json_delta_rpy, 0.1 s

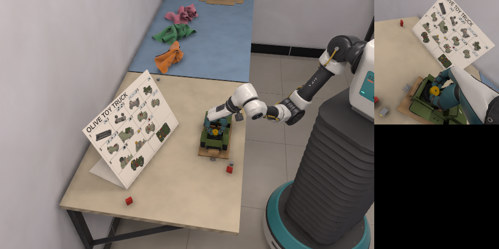R 496 -354 890, 0 1 -100, 72 -70 -1, 18, tips 15 30 124, 24 63 125, 6 63 125, -10 40 62, -21 40 55. Base. Camera 1146 373 1877, -41 -59 -70, -82 58 -1

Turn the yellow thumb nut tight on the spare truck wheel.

{"arm": {"position": {"x": -0.4, "y": 0.1, "z": 0.8}, "rotation": {"roll": -0.3, "pitch": -0.3, "yaw": -7.7}, "grip": 0.03, "thumb": {"thumb_x": -0.9, "thumb_y": -2.8, "thumb_z": 1.9}, "index": {"index_x": 0.4, "index_y": 2.2, "index_z": 1.5}, "middle": {"middle_x": -0.8, "middle_y": 2.4, "middle_z": 1.1}}}
